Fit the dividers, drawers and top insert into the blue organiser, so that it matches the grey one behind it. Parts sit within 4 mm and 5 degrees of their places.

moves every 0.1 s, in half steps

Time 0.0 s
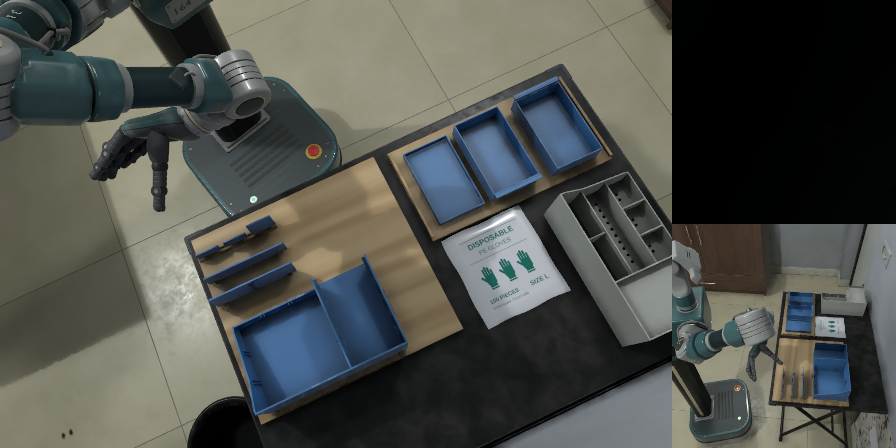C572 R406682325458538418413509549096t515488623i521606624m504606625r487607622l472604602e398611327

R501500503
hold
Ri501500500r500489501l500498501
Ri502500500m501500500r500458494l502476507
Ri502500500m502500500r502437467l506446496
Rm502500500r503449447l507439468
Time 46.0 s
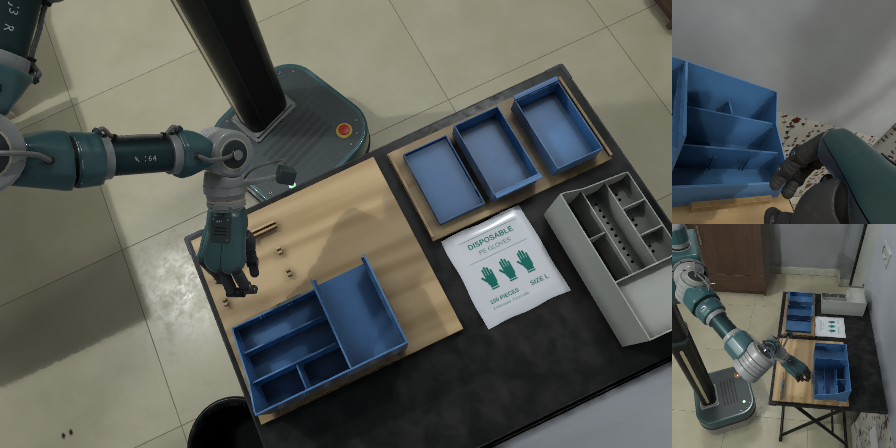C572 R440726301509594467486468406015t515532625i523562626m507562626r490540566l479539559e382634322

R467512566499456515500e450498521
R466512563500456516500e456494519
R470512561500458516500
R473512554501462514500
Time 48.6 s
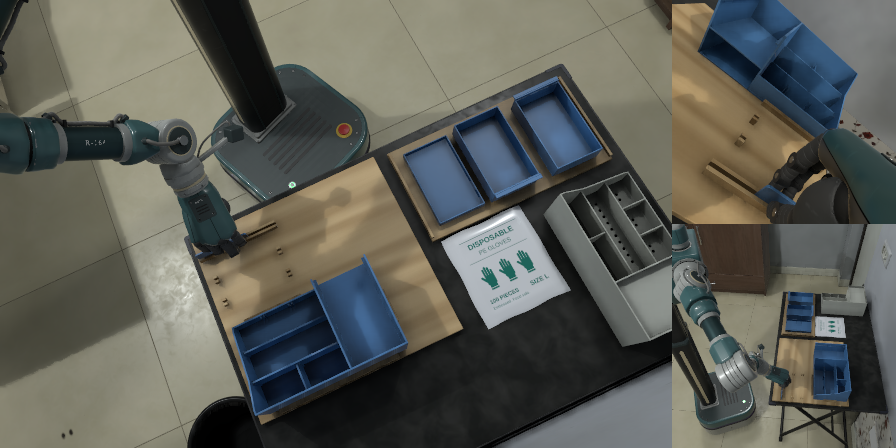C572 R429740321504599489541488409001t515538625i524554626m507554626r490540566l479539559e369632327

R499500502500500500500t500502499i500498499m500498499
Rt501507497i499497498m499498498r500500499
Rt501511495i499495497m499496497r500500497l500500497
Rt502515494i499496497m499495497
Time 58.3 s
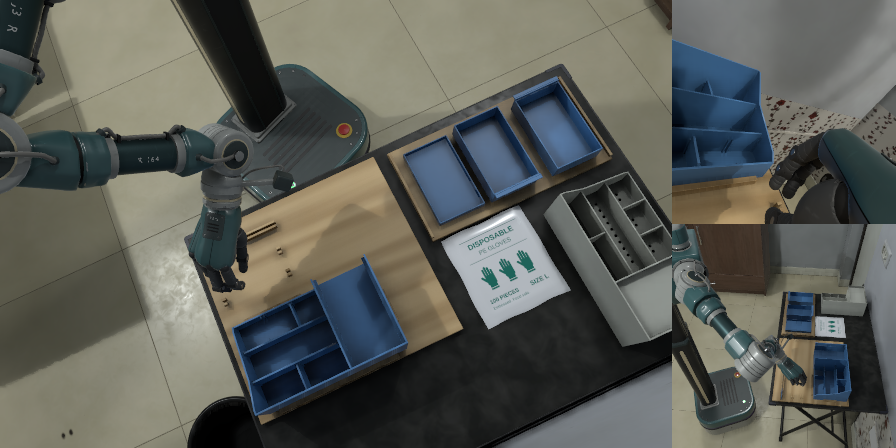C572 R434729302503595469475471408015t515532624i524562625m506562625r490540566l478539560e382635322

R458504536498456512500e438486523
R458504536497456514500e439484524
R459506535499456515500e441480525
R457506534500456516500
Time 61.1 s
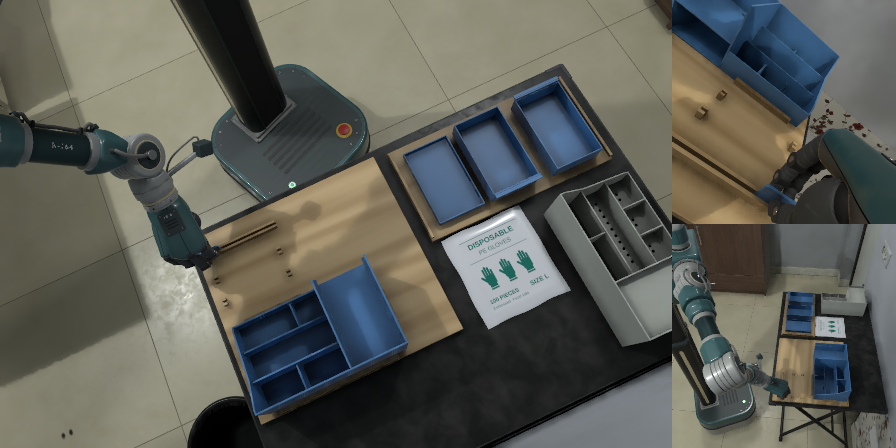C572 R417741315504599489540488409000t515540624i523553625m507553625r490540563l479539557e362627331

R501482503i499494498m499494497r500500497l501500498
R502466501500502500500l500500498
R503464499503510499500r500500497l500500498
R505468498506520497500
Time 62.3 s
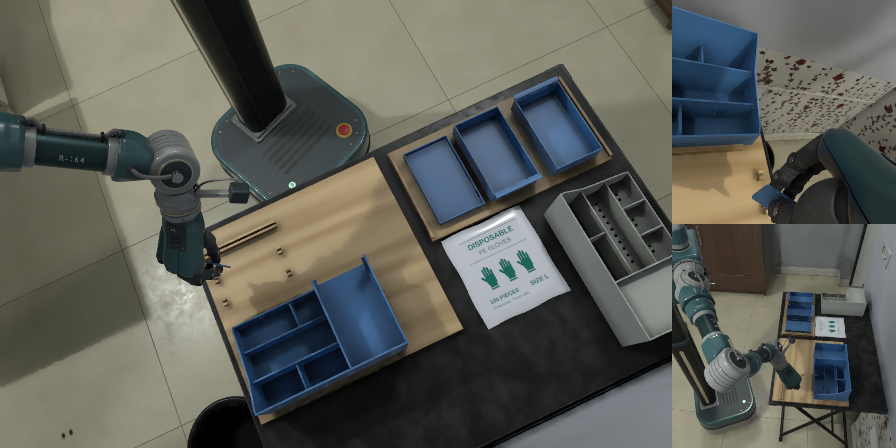C572 R426724304510599503470506405000t515540624i524553625m506553625r490542556l478542551e363623329

R534502450512548495500
R532502449514548496500
R532502449513548498500
R533504452511548497500
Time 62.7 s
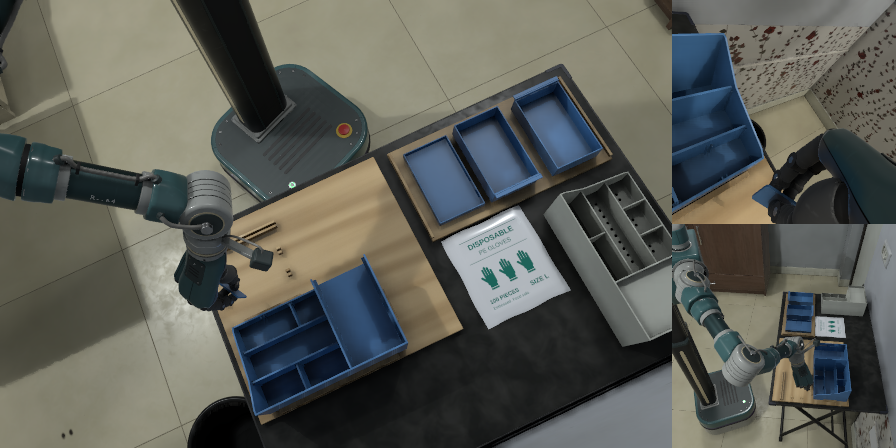C572 R434725293515599508439516423000t515540624i524553625m506553625r490542556l478542551e374627324

R533504452512548495500
R531502451512548495500
R529502454509544496500e555508482
R524502463509538496500e551506485
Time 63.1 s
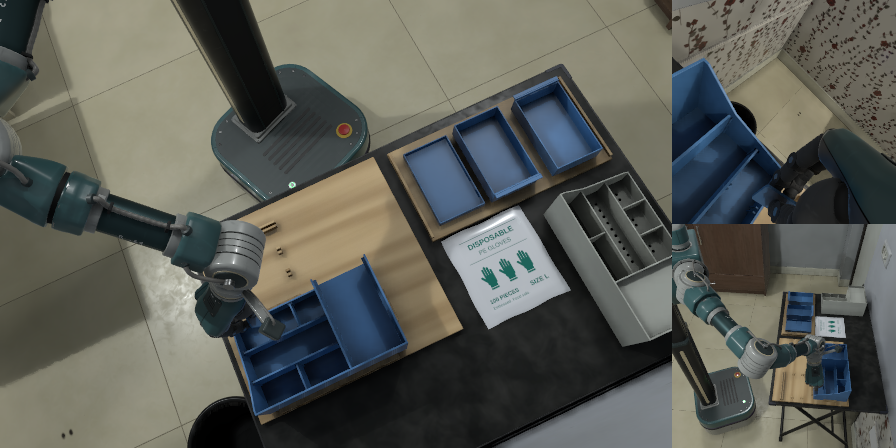C572 R440726283521597510419523447000t515540624i524553625m506553625r490542556l478542551e385630320

R519500474506528497500e533510493
R513498484504518497500
R506498494
hold
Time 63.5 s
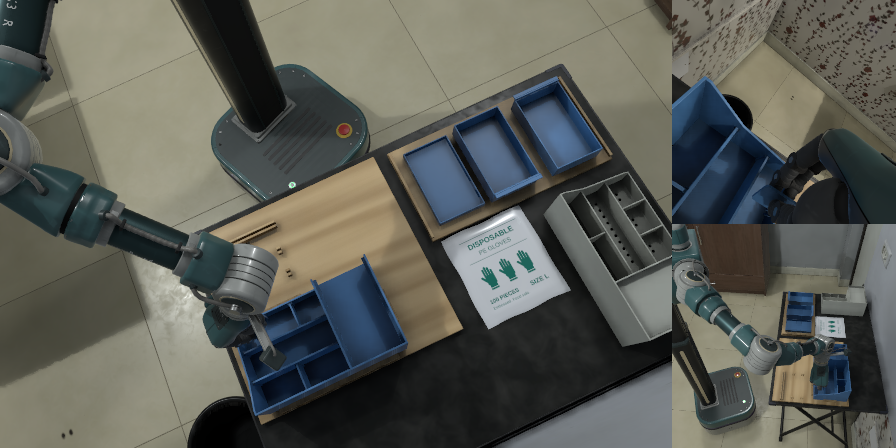C572 R443726278525596510412527460000t515540624i524553625m506553625r490542556l478542551e390632319

hold
hold
hold
R498510504500502500500
R498520504498502499500
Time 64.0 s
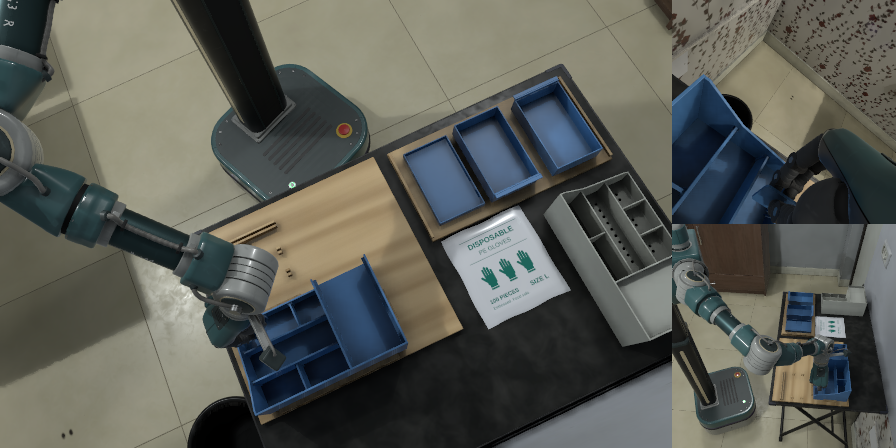C572 R443728279525596510412527461000t515540624i524553625m506553625r490542556l478542551e391632319

R500524504
R501520503
R499516502
R499512502
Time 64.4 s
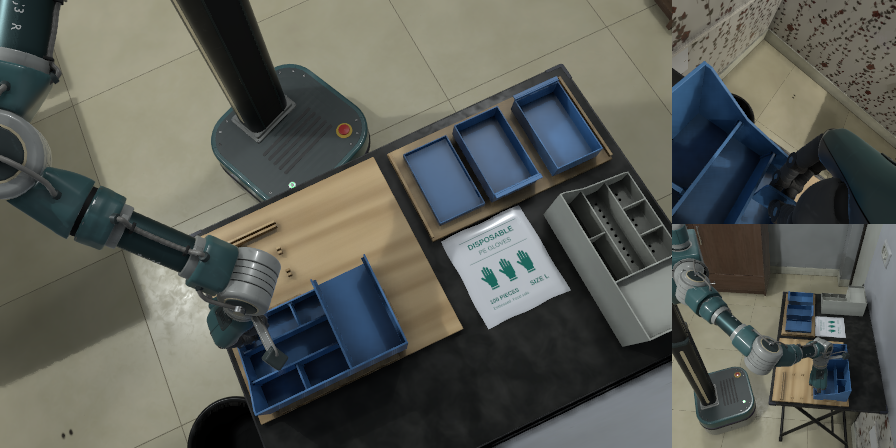C572 R443732279525596509412527461000t515540624i524553625m506553625r490542556l478542551e392635319

R499506502
R501502503
hold
hold
R500498504499502497500
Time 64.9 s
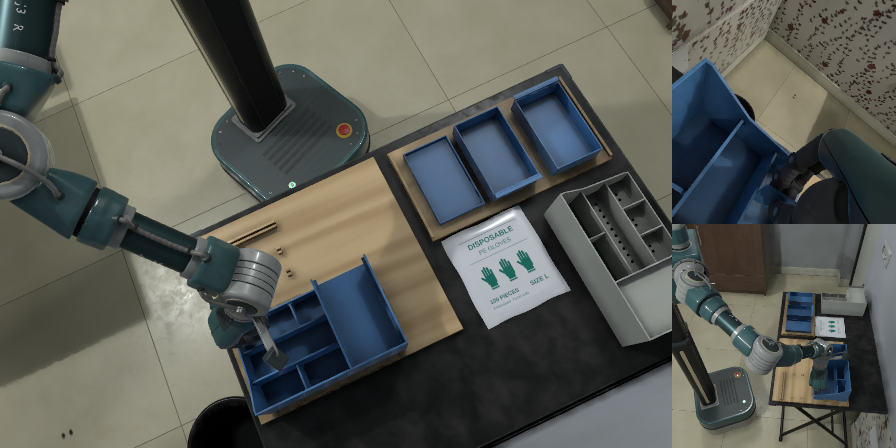C572 R443733278525596509412527461000t515540624i524553625m506553625r490542556l478542551e392635319

R500500504
R498502504499500497500
R499504502500500500500
R501502503493500512500
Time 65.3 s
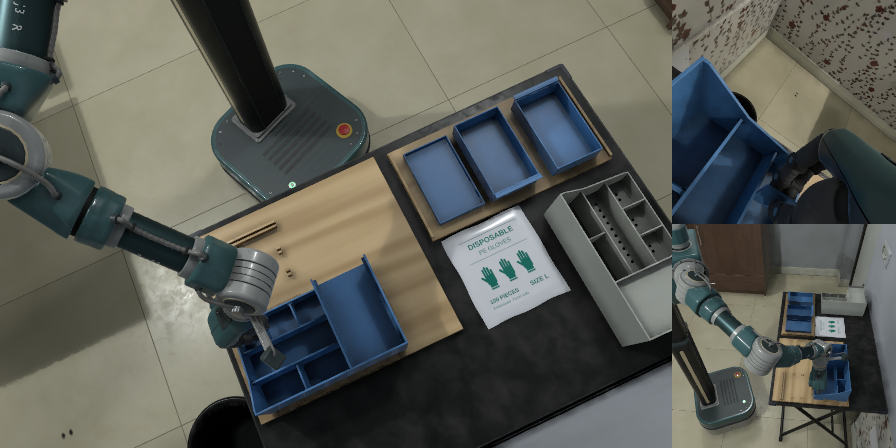C572 R443733279527596508412528461000t515540624i524553625m506553625r490542556l478542551e392635319

R504500505489500524500
R508498507487500529500
R508498507486500531500
R506498506487500529500
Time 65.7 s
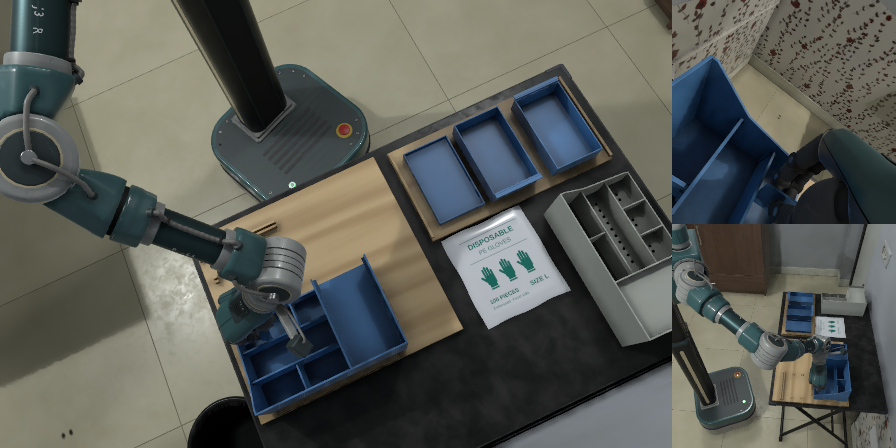C572 R443734279508600500409507460000t515539624i524553625m506553625r490542556l478542551e401638318

R509498505488500526500m500495498r500501500
R507500504492500519500e543508500
R506502506496500512500
R504502505497500505500
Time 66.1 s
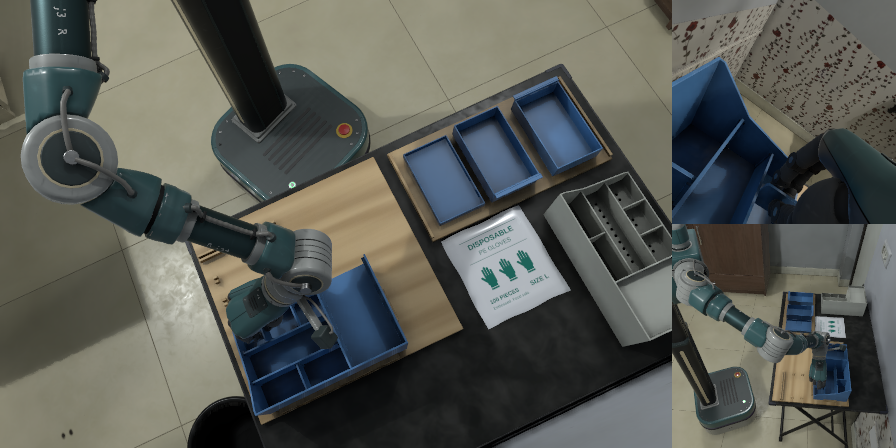C572 R444734279494600494409492460000t515539624i524553625m507553625r490543556l478542551e410640319

R503504506
hold
hold
hold
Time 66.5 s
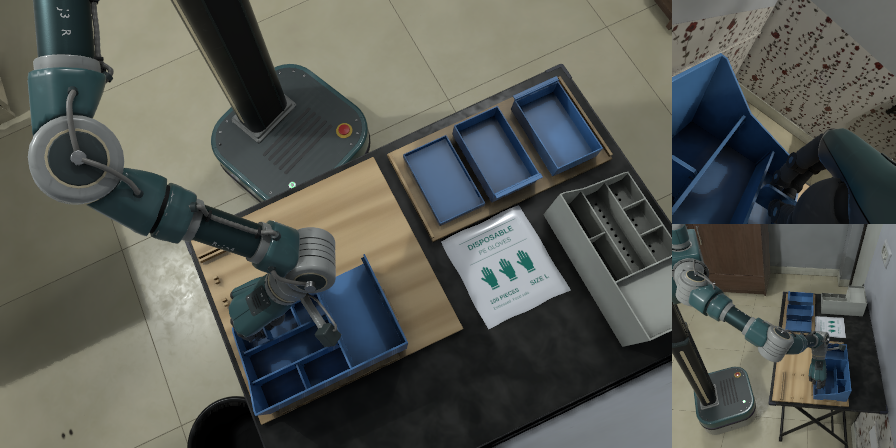C572 R445735280493600494409491460000t515540624i524553625m507553625r490543556l478542550e410641319

hold
R501510503500500504500
R503520504498502508500
R503522504499502511500
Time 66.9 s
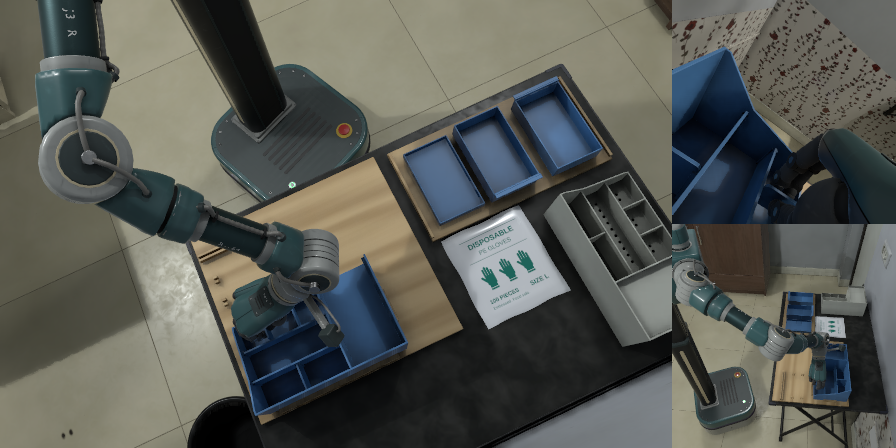C572 R445737280490599493409488460000t515540624i524553625m507553625r490543556l478542550e413643320

R504518502498500508500
R501512503
hold
R498500504500500500500
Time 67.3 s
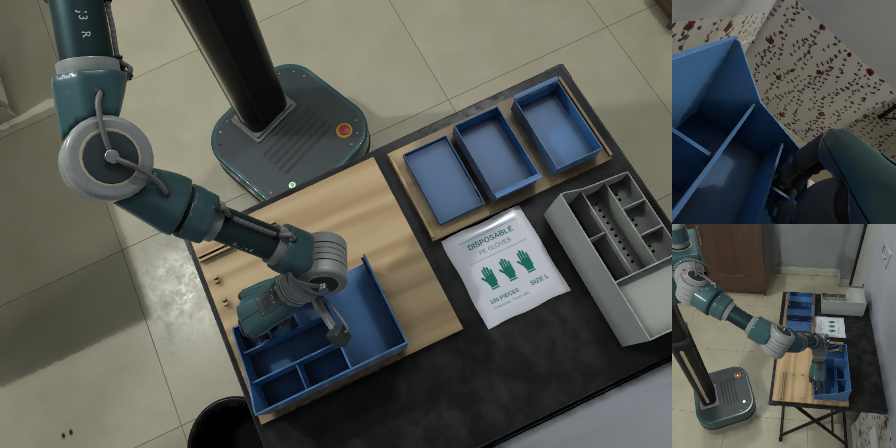C572 R445740280486599493410484460000t515540624i524553625m507553625r490543556l478542550e417645321

hold
R501500503t500508498i499496498m499496498
R501498503t500503499i500499499m500499499
Rt500499500i500501500m500501500
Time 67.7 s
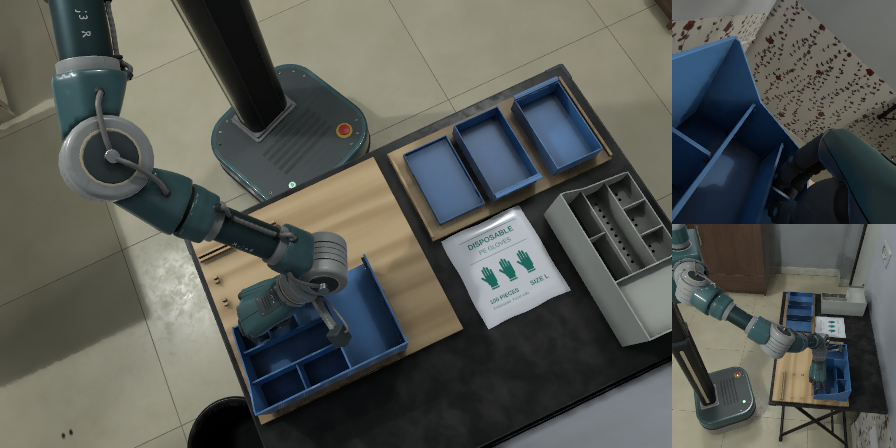C572 R445740280486599493410484460000t515539624i524553625m507554625r490543556l478542550e417645321

R499496502t500499500i500501500m500501500
Rt500498500i500502500m500502500
Rt500498500i500503500m500502500
R501496503t500494500i500507500m500507500r500499501l500499501
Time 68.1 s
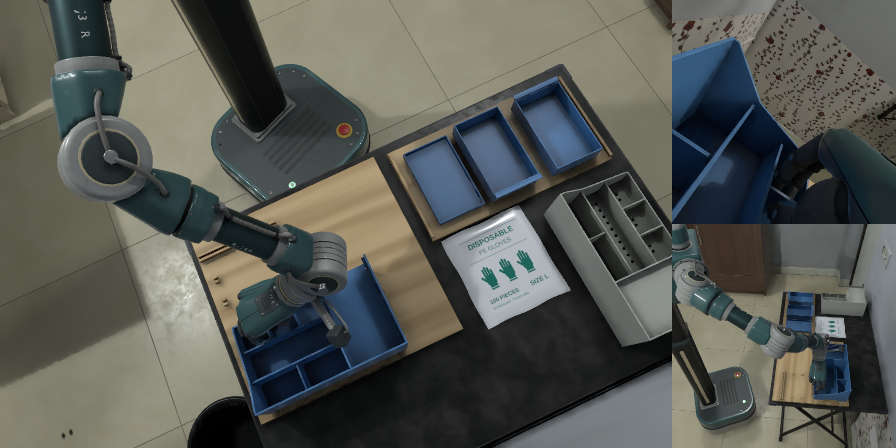C572 R445740280486599493410484460004t515537624i524556625m507556625r490543556l478542550e416645321

Rt500495500r500499502l501497503
Rr500498506l500499504
R499496502r500499504l501498504
R499482502r500499506l501499505
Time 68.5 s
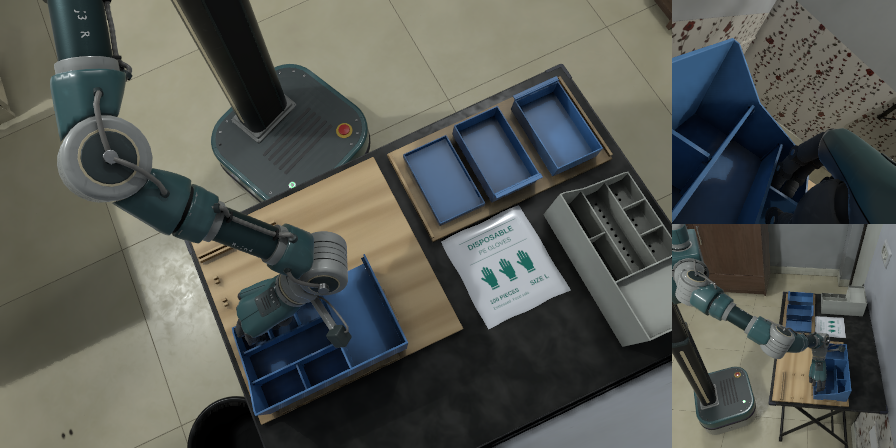C572 R445739280486599493410484460015t515532624i524562625m507562625r490541561l478540554e416645321

R500466504r500499505
R501448507499492502500l500500504
R502442513497484501500l500500502
R504450518496476500500r500500501e470464488
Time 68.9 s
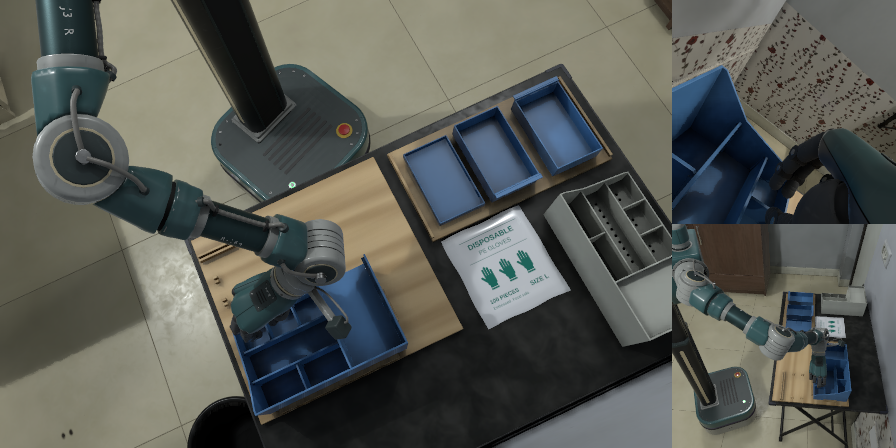C572 R445731280486599492411483457015t515532624i524562625m507562625r490540565l478539559e411640318

R506464523495468502500t500496500i500504500m500504500
R507474524495464502500t500493500i500507500m500506500
R506478526495460502500
R507476529493458501500
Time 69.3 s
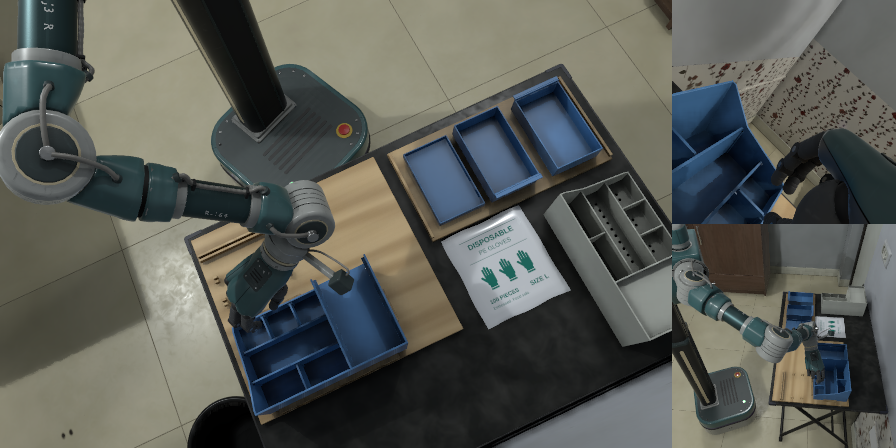C572 R447723285489598484427480434026t515526624i524567625m507567625r490540566l478539559e405634317

R506474531492456502500
R508474532490454501500
R508476532491454500500e470478500
R506476531493454501500
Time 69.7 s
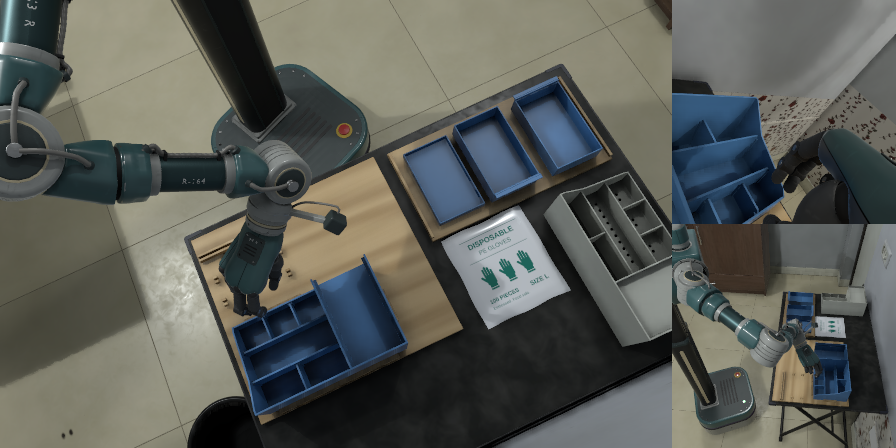C572 R449718291495596474453475415028t515525624i524569625m507568625r490540566l478539559e398630317

R507476529492454502500
R507476529492454502500
R509476530493454501500
R506476531493454501500e444494515
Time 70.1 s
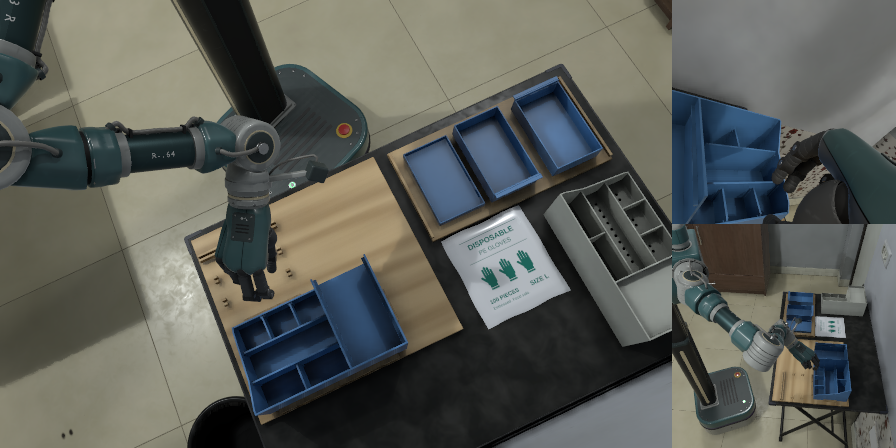C572 R451713297503595468486469406028t515525624i524569625m507568625r490540566l478539559e389627318

R504476530493456501500
R505478525493460501500
R506482522494466499500
R504486518496474500500e461500518
